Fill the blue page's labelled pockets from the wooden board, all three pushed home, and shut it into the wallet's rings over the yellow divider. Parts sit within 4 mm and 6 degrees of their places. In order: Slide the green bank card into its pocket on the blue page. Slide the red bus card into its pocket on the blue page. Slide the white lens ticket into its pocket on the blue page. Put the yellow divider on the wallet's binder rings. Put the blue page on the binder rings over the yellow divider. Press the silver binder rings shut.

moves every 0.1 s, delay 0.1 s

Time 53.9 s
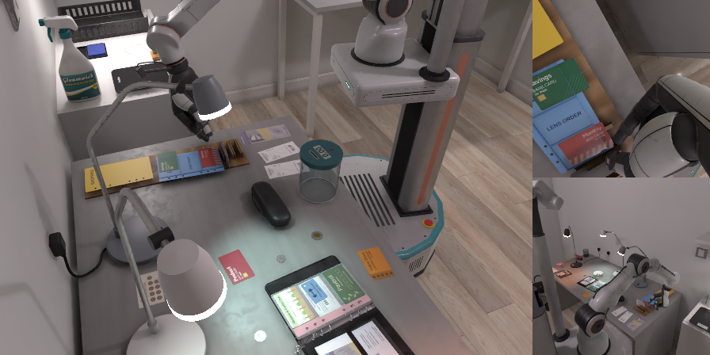C541 R456687516559556442461583540002t521549676i522584678m509562605r486557594l470556585e518565563

R503495507476490520500
R505495508477492521500
R506495509480494521500
R506495509483496520500
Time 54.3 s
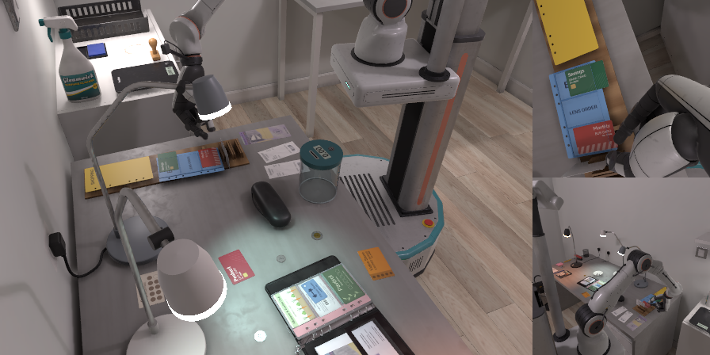C541 R457685518552552432433574505002t521549676i522584678m509562605r486557594l470556585e523557573

R507495507485497519500
R508497507486497519500
R509498507487498519500
R509499507488499519500
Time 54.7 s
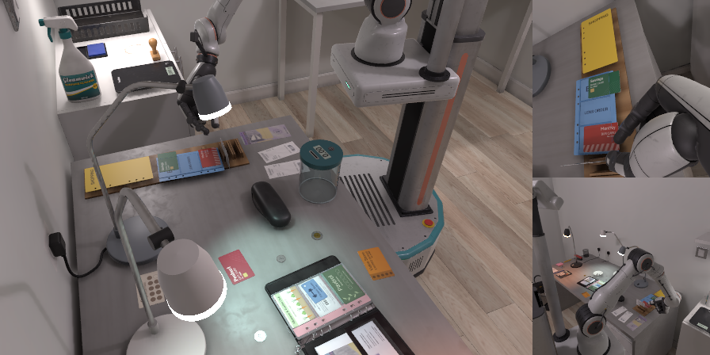C541 R459684521542551425415552488002t521549676i522584678m509562605r486557594l470556585e525554578

R509499506489500520500
R509500506489501521500
R509501505490502522500
R509501505492503523500
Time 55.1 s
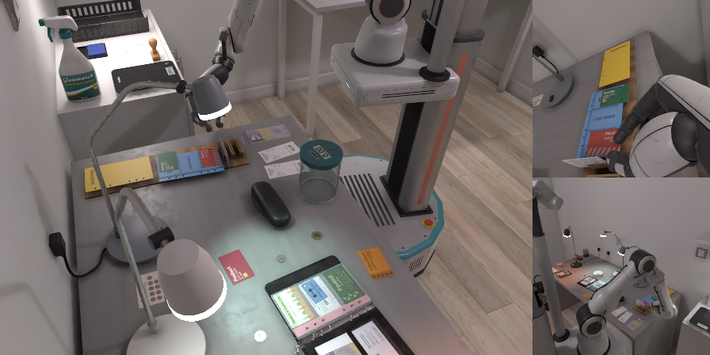C541 R462684523525550417404521483002t521549676i522584678m509562605r486557594l470556585e523556583

R509501504493504522500
R508502504494504520500
R506503503495504516500
R503501502497503509500
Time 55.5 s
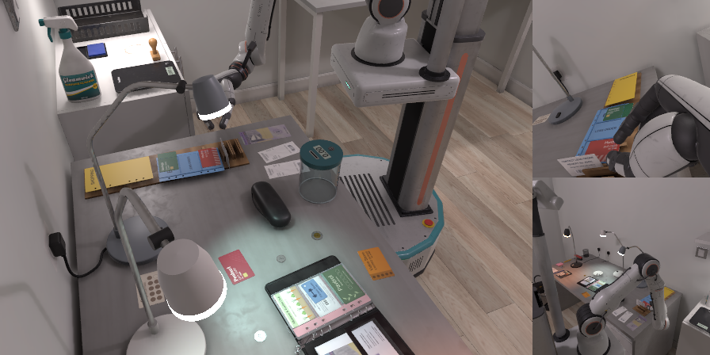C541 R464685524505550413401490488002t521549676i522584678m509562605r486557594l470556585e519561584

R502500500498501503500
hold
hold
R501502495500499497500
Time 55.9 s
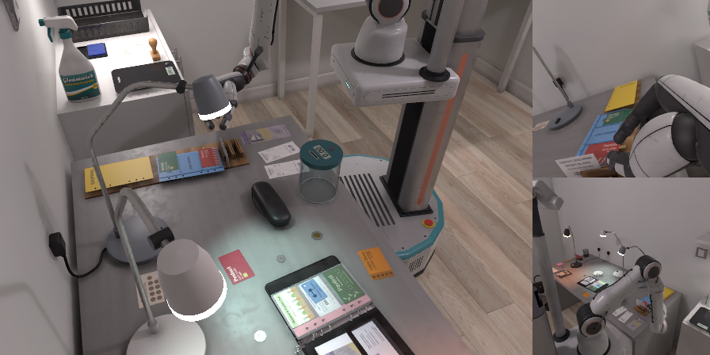C541 R464685524503548413401487489002t521549676i522584678m509562605r486557594l470556585e518562585

R502505490501497493500
R503507486502496491500
R504507486503496491500
R505506485502496493500
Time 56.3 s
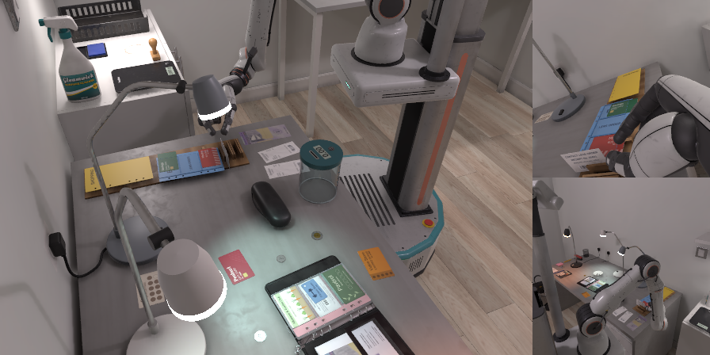C541 R465688519514549414401499484002t521549676i522584678m509562605r486557594l470556585e518562581

R505505483501497494500
R506504483
R506501485
R505500491
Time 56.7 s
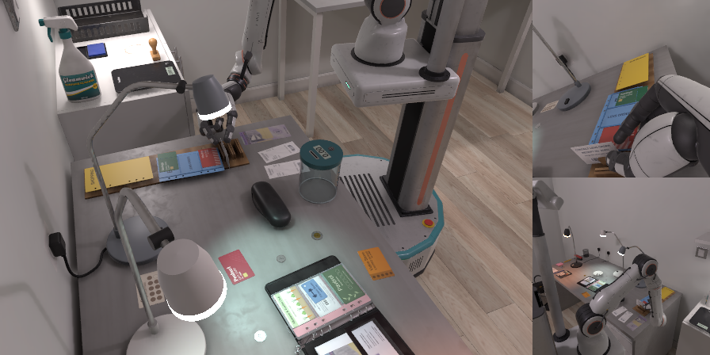C541 R468690511519549415402505481002t521549676i522584678m509562605r486557594l470556585e518562576

hold
hold
Rt500501500i500497500
Rt500504500i500495500
hold
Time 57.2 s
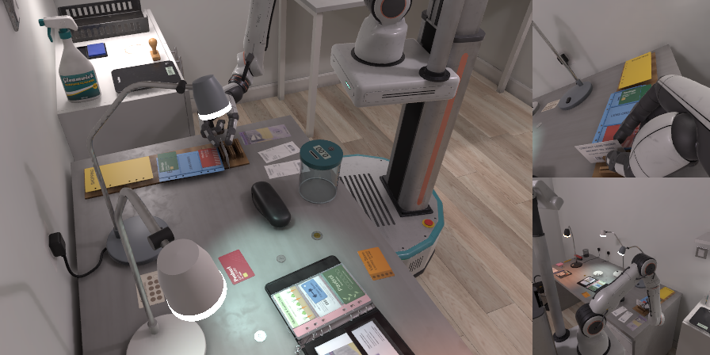C541 R468690511518549415402505481001t521550676i522583678m509562605r486557594l470556585e518562576

Ri500495500
Rt500503500i501495500
Ri501495500
Rt500503501i500496500
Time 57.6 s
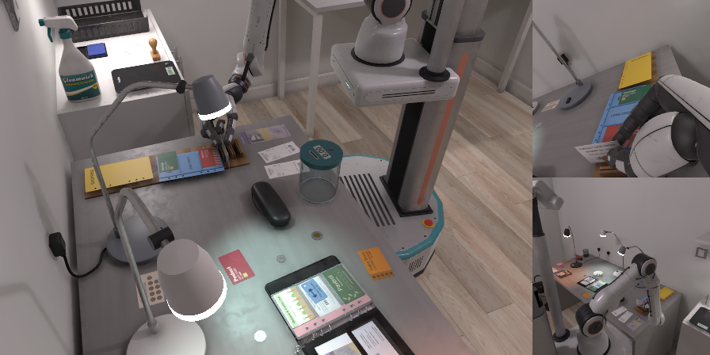C541 R468690511518549415402505481000t521554676i523577679m509562605r486557594l470556585e518562576

Rt500503501
Rt500504500i500499499
Rt500503499i501495499
Rt500506497i501492497m500500497r500500497l500500498
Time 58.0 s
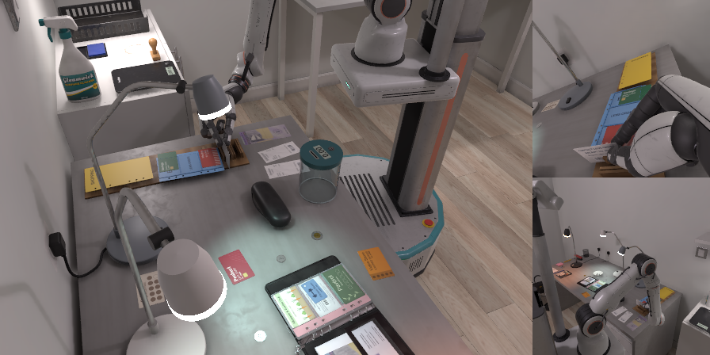C541 R468690511518549415402505481000t521556677i523574679m509562605r486557594l470556585e518562576

Rt501510496i502490496m500499495r500500496l501500496
Ri502489496r500500496
Ri502490497m500500495r500500496l501501496
Rm500500495r500500496l501501496
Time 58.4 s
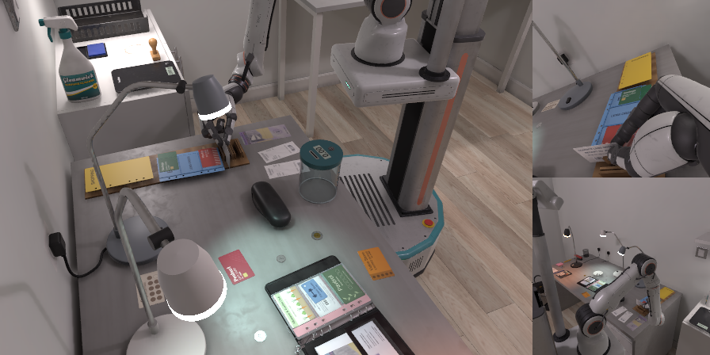C541 R468690511518549415402505481000t521557676i524573678m509561601r486557590l470556581e518562576

Rr500500496
Rm500500496r500501496l500501497
R500498502m500500496r499501496l500501497
R497493509
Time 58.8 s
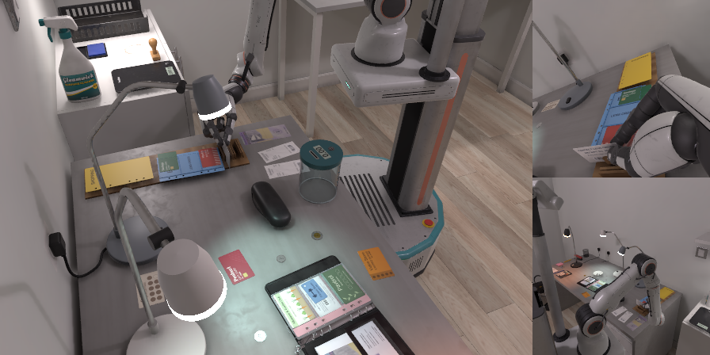C541 R468690511518549415402505481000t521556676i524573678m509562595r487557585l470557576e518562576

R494488518m500501496r499501497l500501497
R491489528
R489494535
R487497540t501510497m500501498r500502498l500501499
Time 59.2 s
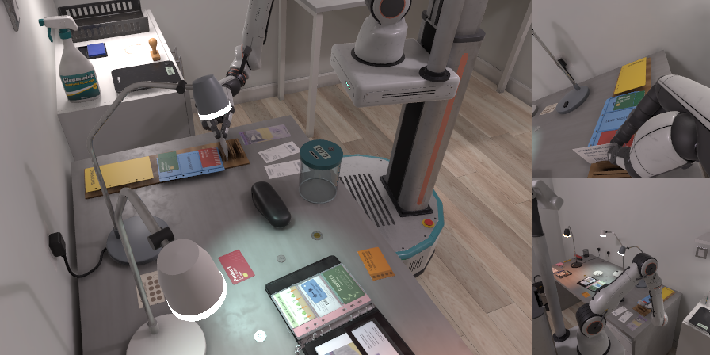C541 R464686522518549415402504482000t521556676i524573678m509563590r486558581l469558573e520560583

R487499541
R488501538500500501500
R491502533499500504500r500502499
R497502521497499509500
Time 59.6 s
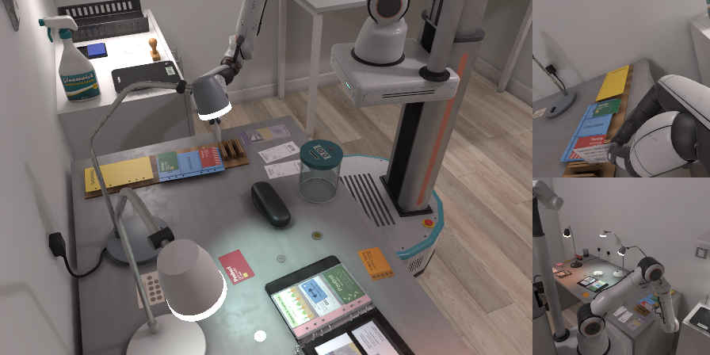C541 R459687536518549415402503482000t521556676i524573678m509564589r486560580l469559573e519563594

R503503509496499513500
R507504502495500515500
R507504501494501515500
R505503502495501513500
